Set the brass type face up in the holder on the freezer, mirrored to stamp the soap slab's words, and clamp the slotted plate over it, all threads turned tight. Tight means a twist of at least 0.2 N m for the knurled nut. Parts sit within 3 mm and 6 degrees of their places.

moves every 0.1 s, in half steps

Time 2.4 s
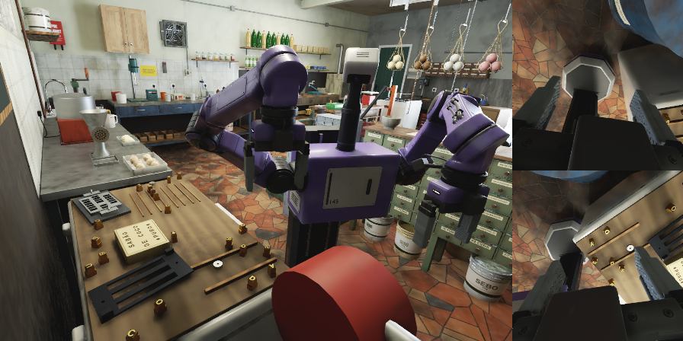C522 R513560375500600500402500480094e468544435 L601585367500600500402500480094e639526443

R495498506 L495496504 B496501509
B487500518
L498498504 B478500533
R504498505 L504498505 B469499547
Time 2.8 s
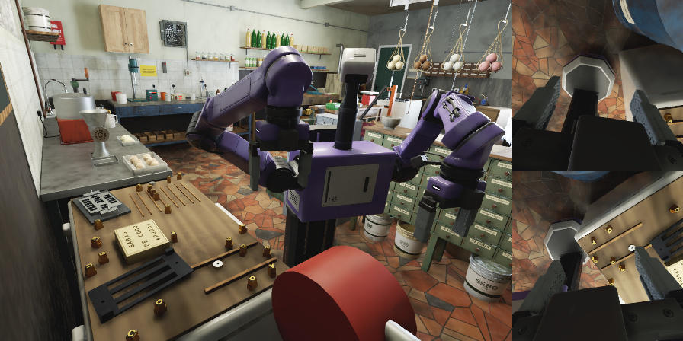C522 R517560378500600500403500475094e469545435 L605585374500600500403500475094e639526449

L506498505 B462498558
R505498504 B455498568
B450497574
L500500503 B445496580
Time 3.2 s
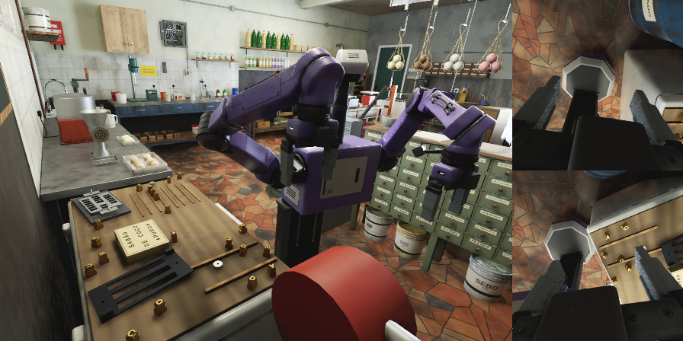C522 R534560386500600500410500457094e475544433 L621585399500600500409500458094e640526477

B442495585
B441495586
L500498503 B441495585
B442495582
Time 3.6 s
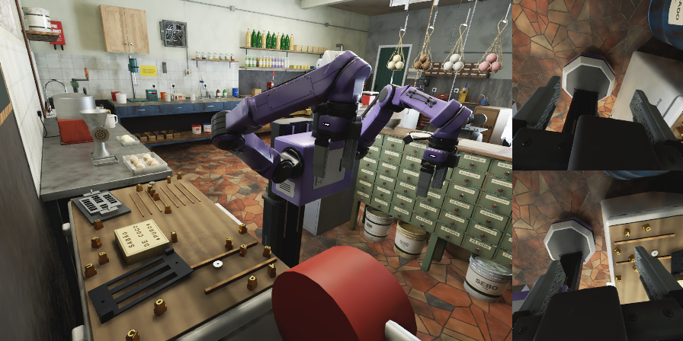C522 R552559402500600500422500437094e484544433 L634585435500600500422500437094e634526514

B445495578
B449496572
B454496563
B460497553
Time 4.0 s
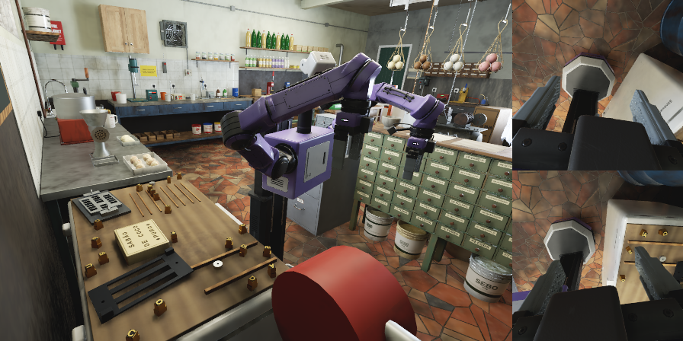C522 R564559418500600500436500423094e491544435 L637584467500600500436500423094e621526546

L499502496 B468497543
B477498529
R499502496 L501502494 B486498517
L500502493 B494499506
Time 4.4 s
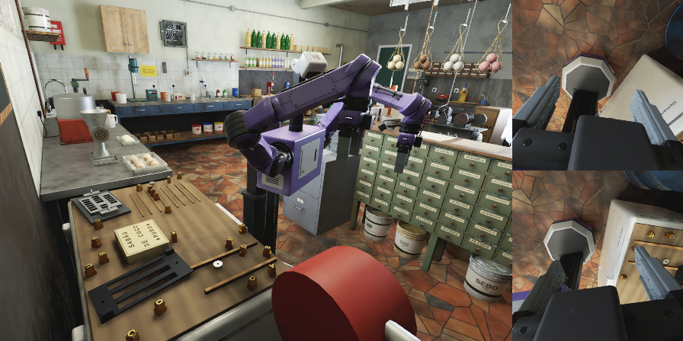C522 R567559425500600500443500418094e494544436 L636584479500600500442500418094e613526559

hold
hold
R500500500
hold
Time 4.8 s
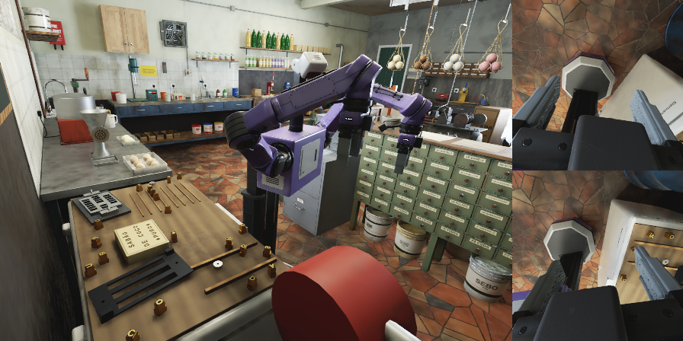C522 R566560424500600500443500418094e493545436 L636585479500600500443500418094e612526559

hold
hold
hold
R500498500 L500498500 B500500500
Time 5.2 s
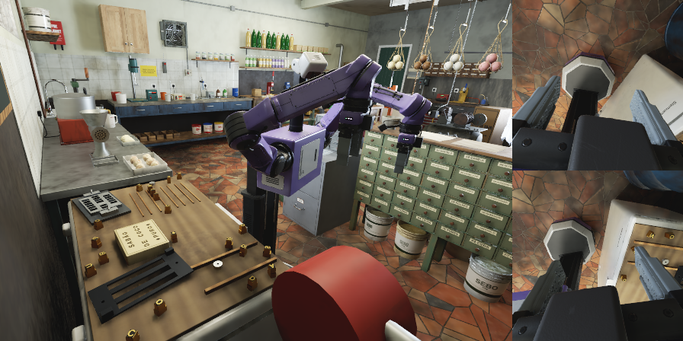C522 R567560424500600500443500418094e494545436 L636585479500600500443500418094e612526559

R500490500e500490500 L500490500e500490500
R500474500e500474500 L500474500e500474500
R500456500e500456500 L500456500e500456500
R501438502e502440503 L500440500e500446500
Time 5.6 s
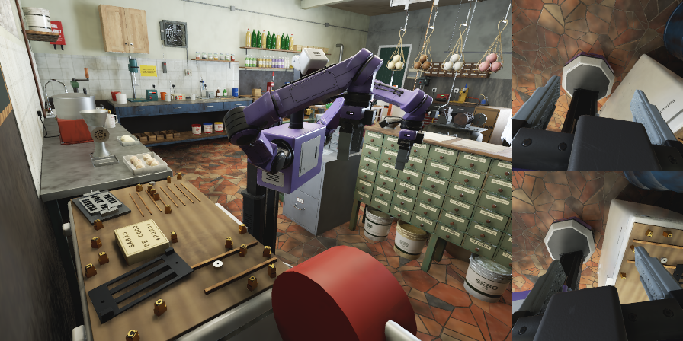C522 R567555424500600500443500418094e494541436 L636580479500600500443500418094e612523559

R500430503e502434506 L500430503e498442501
R500434503e501438504 L500434503e498444501
R498440501e500442503 L500440503e500446500
R500448500e500448500 L500448500e500446500
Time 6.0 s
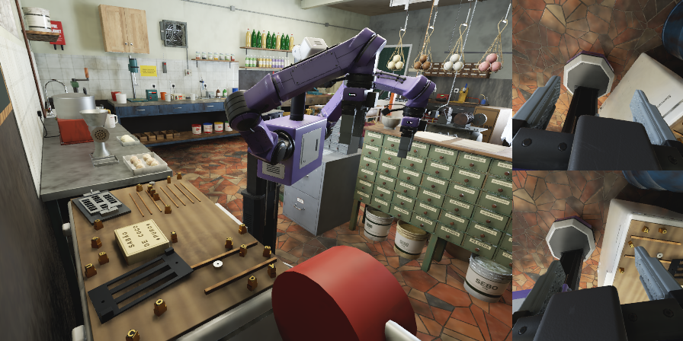C522 R566544425500600500443500418094e494531437 L636569479500600500443500418094e612513560

R500446500e500446500 L500448497e500446500
R500452500e499450496 L500452500e500446500
R500462500e497460492 L500462500e502450499
hold
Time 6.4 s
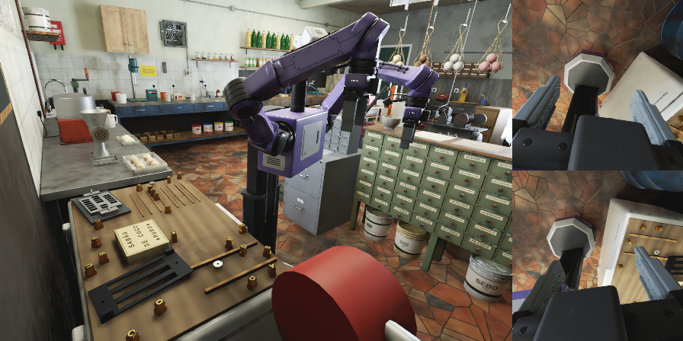C522 R566537425500600500443500418094e494523437 L636562479500600500443500418094e612505559

hold
hold
hold
hold
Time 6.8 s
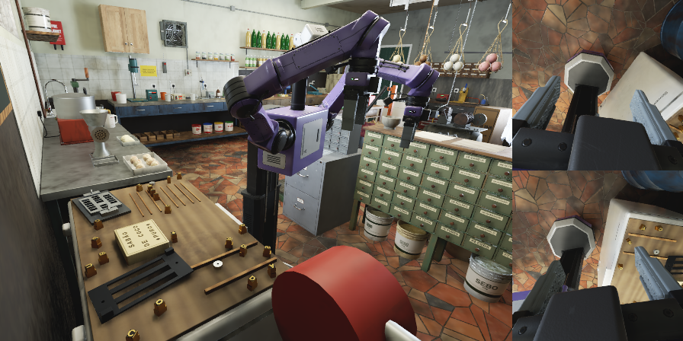C522 R566537424500600500443500418094e493522436 L636562479500600500443500418094e612503559

hold
hold
R502504503501500502500
R507516510506498505500
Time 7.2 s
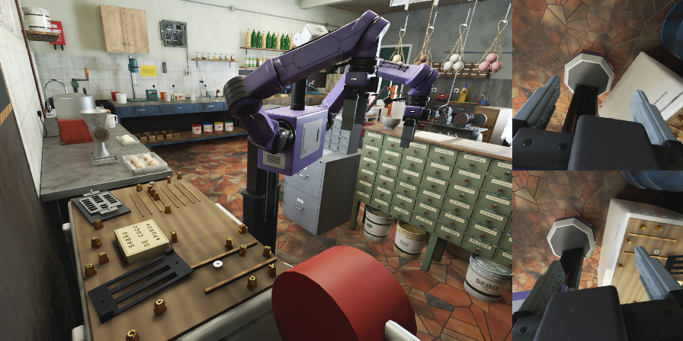C522 R567537425500600500443500418094e493522436 L636561479500600500443500418094e612503559

R517536523517496513500e518486504
R527558537530494520500e530476507
R537582550542494526500e545466511
R543602558551498529500e558462512
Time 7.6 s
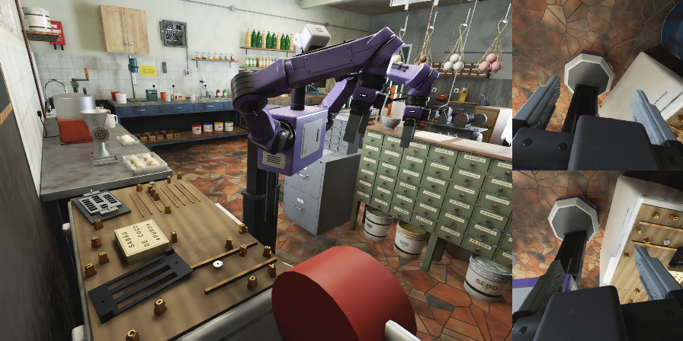C522 R570545429490599513445506417094e498519437 L636561479500600500443500418094e612503559

R546622563557504530500e572460514
R546636563560516528500e585460517
R546648553559528523500e595462522
R544656532550540518500e603468526
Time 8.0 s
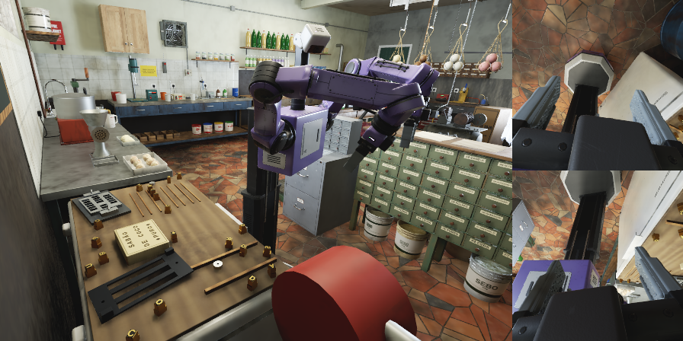C522 R577566440476586545438522425094e511512440 L636562479500600500443500418094e612503559

R538664504537550510500e611474530
R526670471515558504500e615480535
R511670435494562499500e616486539
R490660398470560497500e611494543
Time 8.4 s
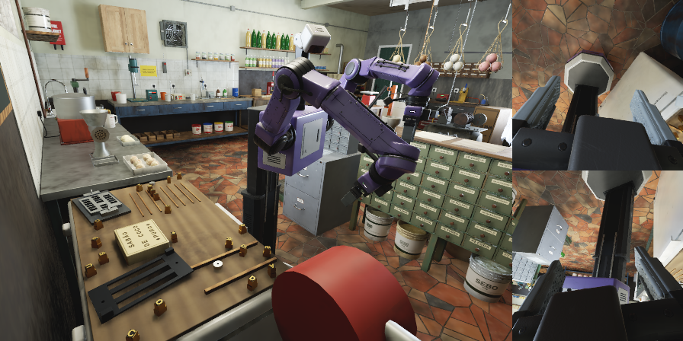C522 R583593438488576563418529450094e529509445 L636562479500600500443500418094e612503559

R468642365452552496500e608500545
R448614345436542497500e600506548
R434580333428530501500e593510548
R429546336426520505500e582512547
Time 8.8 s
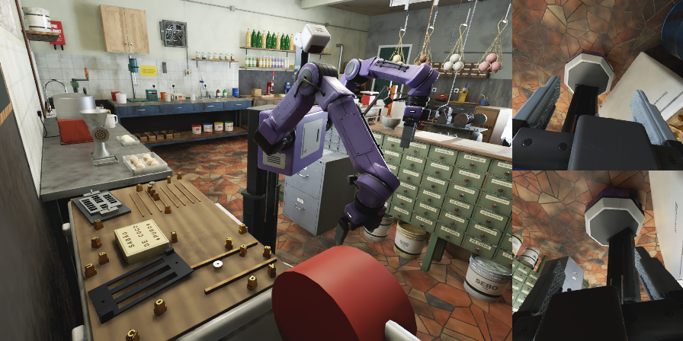C522 R576613415504591540408518467094e546509451 L636562479500600500443500418094e612503559

R431516349432512508500e569514543
R439496373442508508500e557512537
R453488403453504507500e543510531
R468488437469502505500e528508521
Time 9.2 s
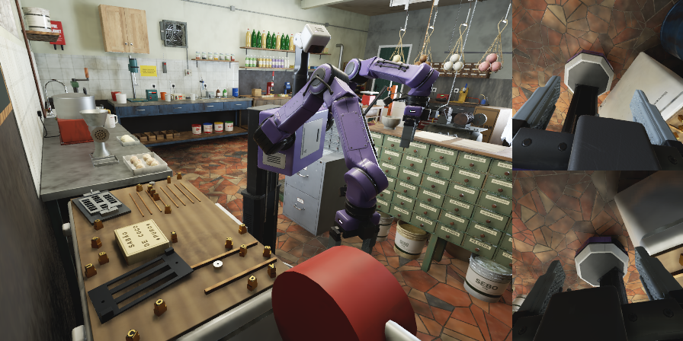C522 R566615394501600508405504469094e555512457 L636561479500600500443500418094e612503559

R484492467482500503500
R493496488
hold
hold
hold
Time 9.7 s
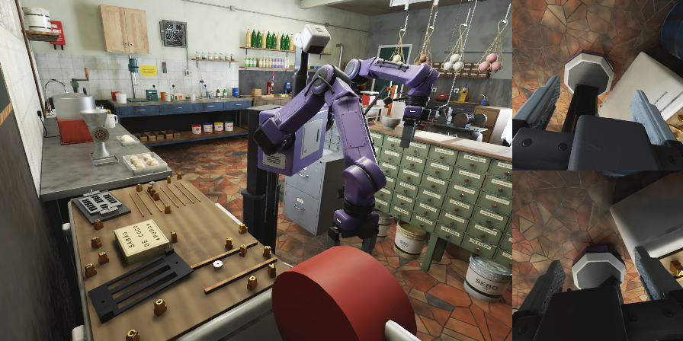C522 R564614389500600500405500468094e557512459 L636561479500600500443500418094e612503559

R498500521500498500500
R496500545500494500460
R492500580500488500460
R491498609500482500460
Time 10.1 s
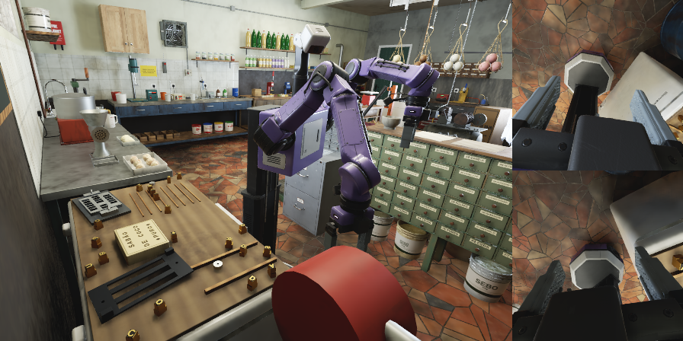C522 R563614397500600500406500465094e557510463 L636562479500600500443500418094e612503559

R489506630500476500500
R488516638500472500500
R487538621501474502467e495476561
R490554594501478502500
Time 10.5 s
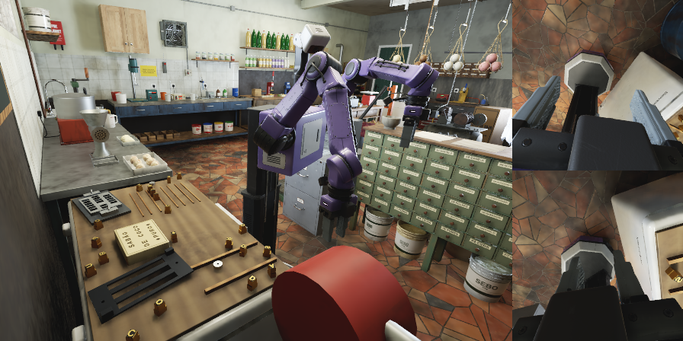C522 R562617418500600499412500452040e555503476 L636561479500600500443500418094e612503559

R493560558501484502500
R497554530
R498536511
hold
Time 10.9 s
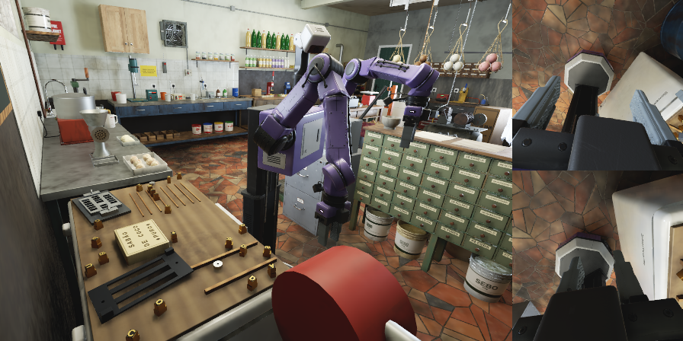C522 R561626423500600500415499447040e556504475 L636562479500600500443500418094e612503559

hold
hold
hold
hold
B500500497
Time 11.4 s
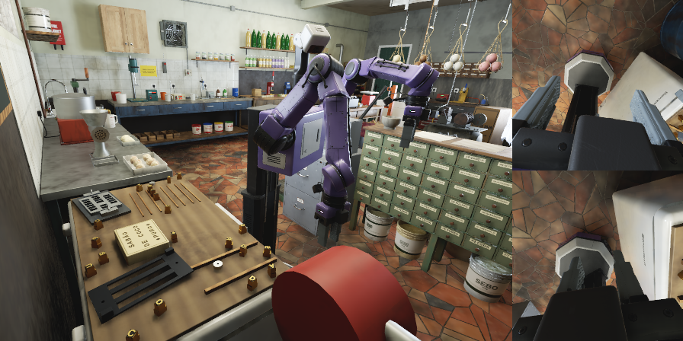C522 R561626423500600500415500447040e556504474 L636561479500600500443500418094e612503559

R500500500 B500500488
B500500473
R497500500 B500500458
L495500496 B500500446
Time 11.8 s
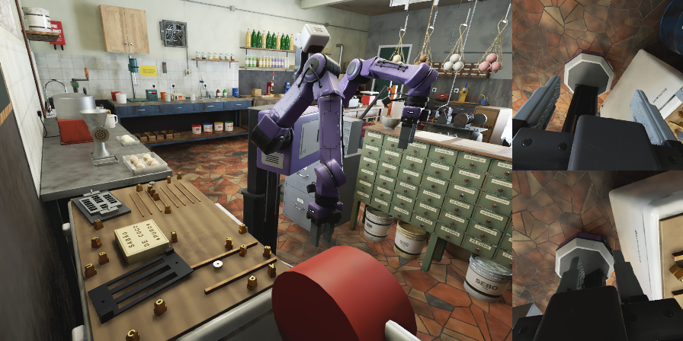C522 R553626422499600499412499453040e551504473 L631561473500600500437500422094e612503555

B500500436
R497500500 B500500429
B500500423
B500500421
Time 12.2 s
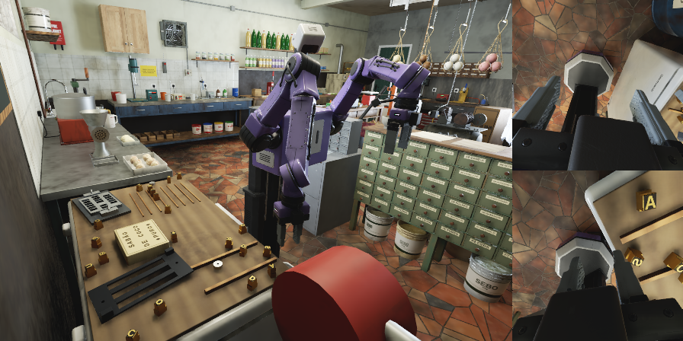C522 R527626422500600500404500471040e535504472 L613562456500600500423500436094e611503540

R498500501 B500500421
L499500498 B500500424
B500500430
L500500500 B500500438
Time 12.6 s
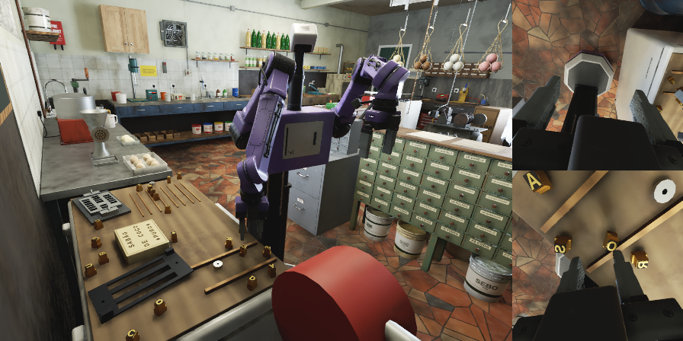C522 R498626427500600500400500492040e518504474 L591562441500600500411500454094e607503524

B500500449
R503498500 L502500503 B500500461
L504500502 B499500476
R504498499 B499500490
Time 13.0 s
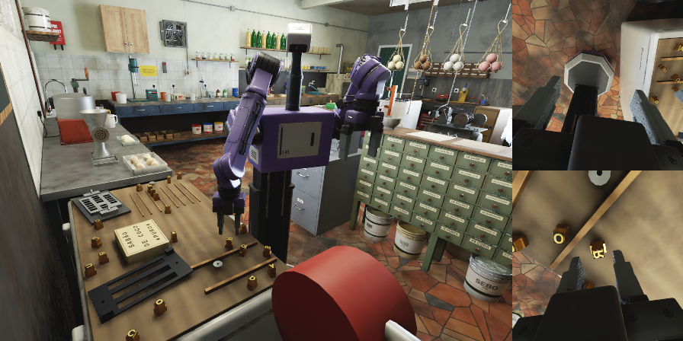C522 R484626433500600500400500504040e509504477 L577562436500600500406500465094e603503516

R504498499500498500500 L507500502
hold
L503500500
hold
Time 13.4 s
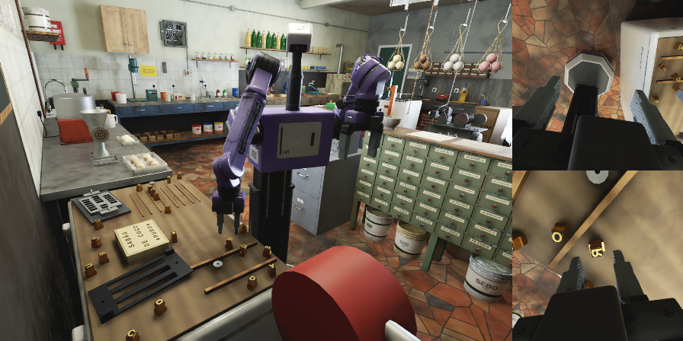C522 R484626433500600500400500504040e508504477 L578562437500600500406500465094e603503516

hold
hold
hold
hold
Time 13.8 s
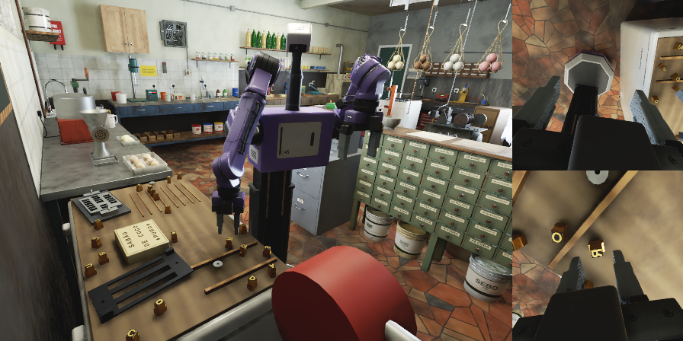C522 R484626433500600500400500503040e508504477 L577562436500600500406500465094e603503516

R502504499
R502508499
hold
hold
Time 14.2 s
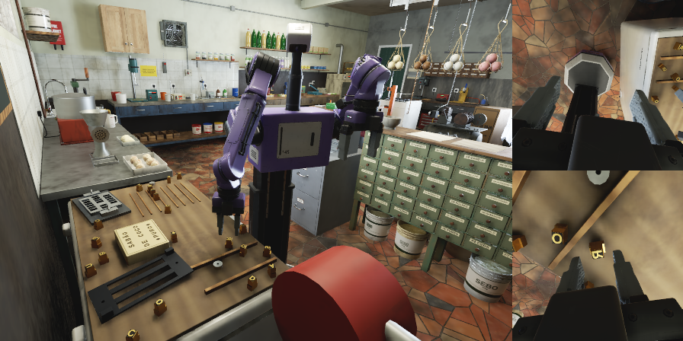C522 R484627433500600500400500503040e508504477 L577562436500600500406500465094e603503516

hold
hold
R501510502500502500494
R501522502500504500487
R501534502
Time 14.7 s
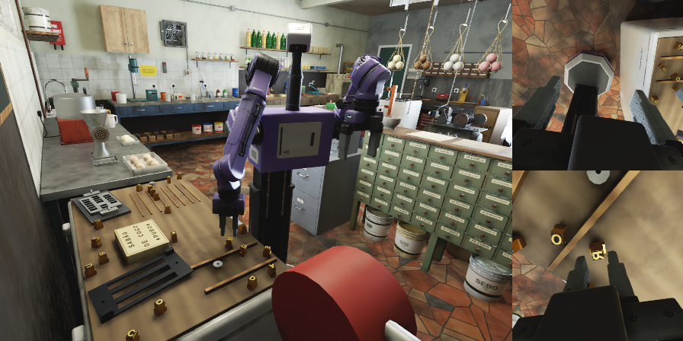C522 R484628433500600500400500504027e508505476 L577562437500600500406500465094e603503516

R500538500
R500534500
R500528500
R500518500
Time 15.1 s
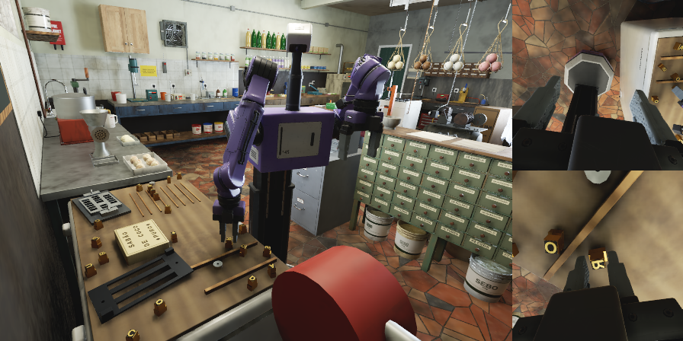C522 R484633433500600500400500505027e506507471 L577562436500600500406500465094e603503516

hold
R500504500
hold
hold
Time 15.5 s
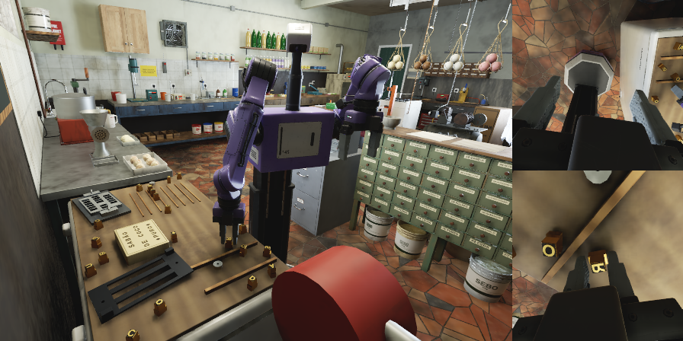C522 R484635433500600500400500505027e506508470 L577562436500600500406500465094e603503516

R500500500500500500472
hold
hold
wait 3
R500476500 L508500507500496500500
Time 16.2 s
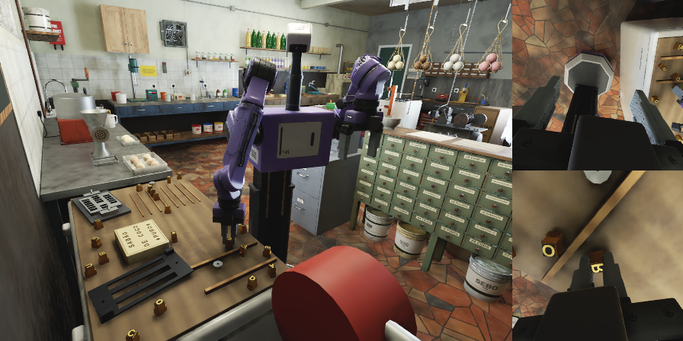C522 R484635433500600500400500505017e506508470 L577562436500600500406500465094e603503516

R498450501500498500500 L518500514500492500500
R486414505500496500500 L528500521500486500500
R466394515500494500500e509454576 L536498528500484500500
R427402529500490500500e483456567 L541498532500482500500
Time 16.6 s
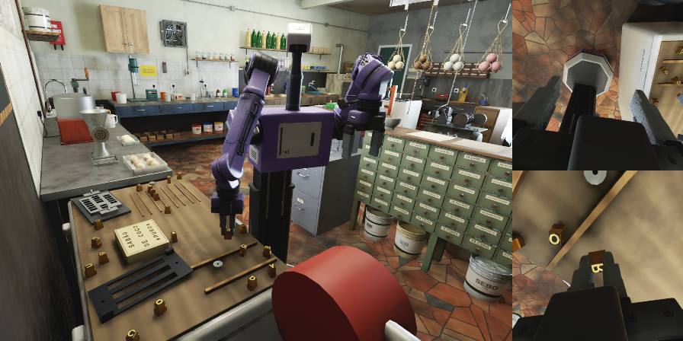C522 R483625433500600500400500503017e507503478 L581562439500600500409500459094e605501519

R388426540500486500500e454462546 L542498534500480500500
R358458550502480499500e424472521 L546500536500478500500
R344480555502478499500 L547500537500476500500
R339494559501474502500 L552500541500474500500
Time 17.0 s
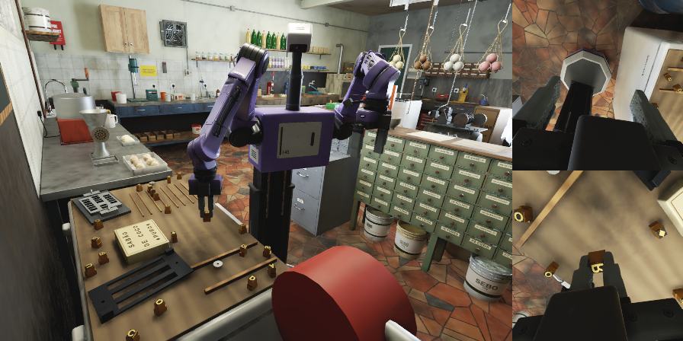C522 R466615439501600499400501495017e497497484 L587562444500600500413500450094e609498526

R339500561501474502500e407498492 L559498543500472500500
R339502561500472503500e425508479 L563498545500470500500
R340502563500470503500e432518468 L564500547502470499500e536488548
R339502561501468504500e431524464 L564500547502470499500e554494547
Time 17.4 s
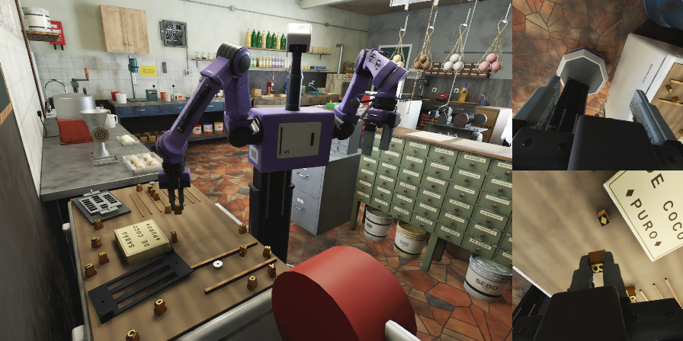C522 R437615449502600499402501479017e482497482 L598561452500600500424500435094e612495534

R338500560501468504500e422528468 L566500549502470499500e570502545
R338500560502468503500e416534470 L567500550500468500500e577508548
R339500561501468502500e413540470 L568500552500468500500e580514548
R339500564501468502500e408546476 L568500552500468500500e580520548
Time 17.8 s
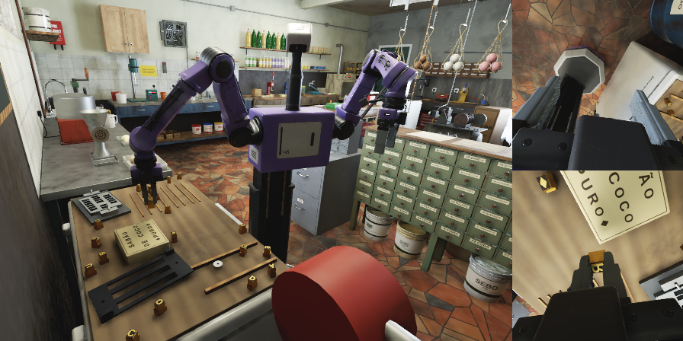C522 R412615459501600500408501462017e469502478 L609562460500600500436500423094e624495542

R339500564500468503500e405552478 L567498550500468500500e580524548
R337500562500468503500e402558488 L566500549502470499500e577530548
R337500562500468503500e398564493 L564500547502470499500e573534545
R339500564500470503500e399574497 L564500547502470499500e566534546
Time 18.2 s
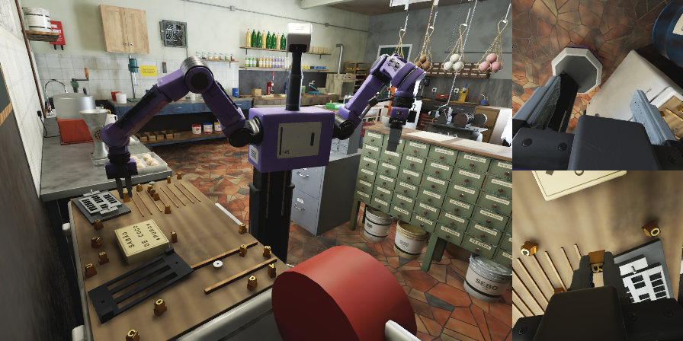C522 R386615468501600500416501446017e453511475 L619562468500600500451500413094e637500550

R339500564500472503500e398586500 L563500545500470500500e565540544
R339502564500474503500e398598506 L559500543500472500500e565546541
R340502563501476504500e397612519 L555500541500474500500e567552537
R351508560501480504500e401618531 L553500538502476499500e561554532
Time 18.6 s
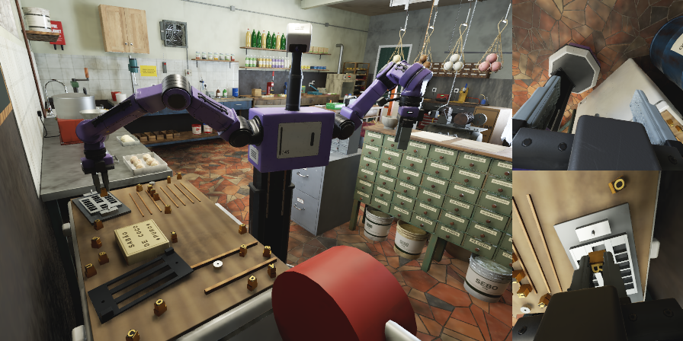C522 R360615479501600500425501434017e436526476 L629562475499600499465499406094e648507557

R370516553501484504500e411622541 L552500536502476499500e554552530
R406528537500488503500e433606537 L546500533502478499500e546550526
R441536524501490502500 L543500531502480499500e541546525
R470538510 L537500527502484499500e533540521
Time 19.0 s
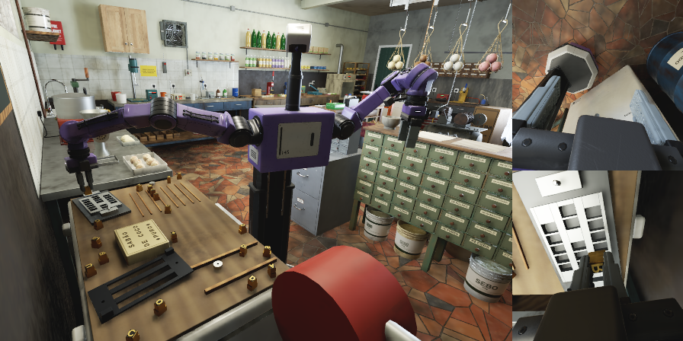C522 R343618486501600500430501429017e424543482 L637561481500600500478500403094e657516562

R488532504 L531502522500486500500e527534517
R496522501 L521502515e515522511
R498510501498500501500 Le509512506
hold
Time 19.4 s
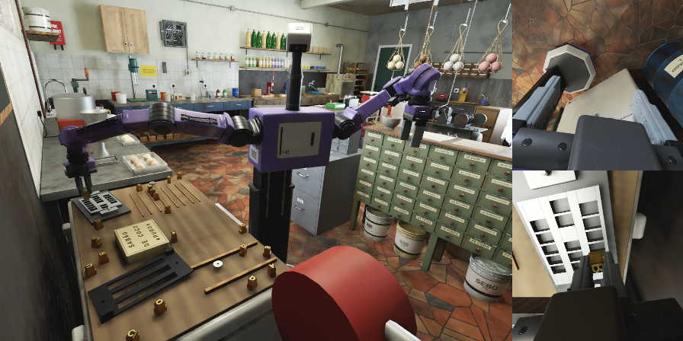C522 R341622486500600500431500428017e422547483 L641562484500600499484499401094e660520565

hold
R500500500
hold
R502504499
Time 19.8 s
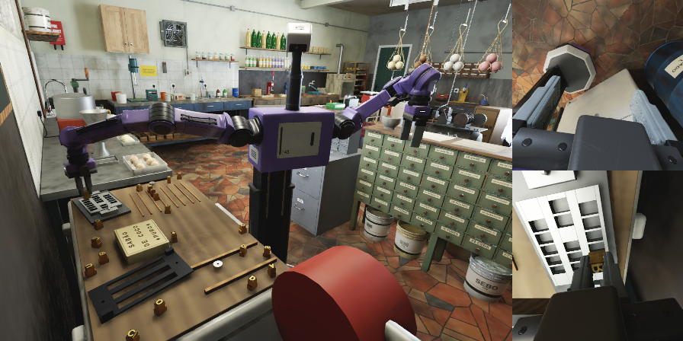C522 R341623486500600500431500428017e422547483 L641562484500600500484500401094e660520565

R503514500
R503524500500502500500
R501530502
R500532500
